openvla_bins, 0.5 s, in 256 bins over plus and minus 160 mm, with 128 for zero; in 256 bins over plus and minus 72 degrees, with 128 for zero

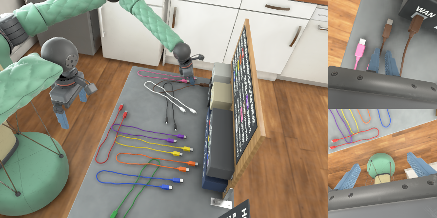R -280 6 784, -8 69 72, -23 69 -69, 110. L 159 -147 1380, 33 66 67, -3 72 -69, 14. Camera 902, 8 -69 -72

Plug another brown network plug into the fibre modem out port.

128 128 128 128 128 128 255 130 118 118 129 126 128 51
